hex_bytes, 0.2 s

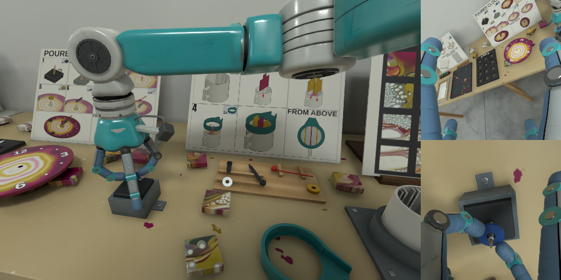R -147 237 310, 1 100 -1, -91 1 -41, 21, tips 0 -18 111, 81 0 120, 0 17 111, -85 0 118. L -428 -225 -89, -9 47 88, 99 -7 14, 126, tips 0 73 123, 73 0 123, 0 -73 123, -73 0 123. Base. Head -34 27. Camera 1152, 0 45 89, 100 0 0

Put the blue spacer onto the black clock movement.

7F7804838800800800F39800800800800800800800800800800800800800800800800800800000800800800800800800800800800800800800800800800800800
